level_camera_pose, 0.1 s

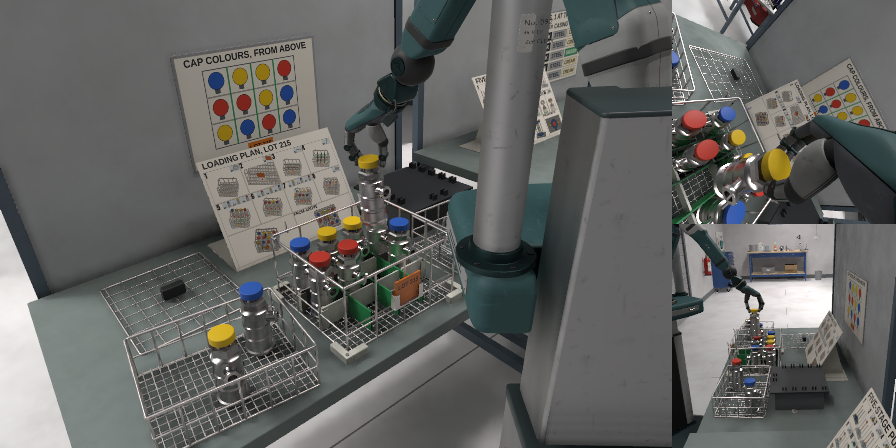R 48 361 970, 13 97 19, -82 0 57, 37, tips 14 19 124, 24 72 126, 7 70 125. Base. Camera 1443, -3 46 89, 100 6 0
R512590493513597519418500557037t500500500i500500500m500500500 B500500500

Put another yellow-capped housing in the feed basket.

R513590494514597519418500557022t503523494i498487497m500491497
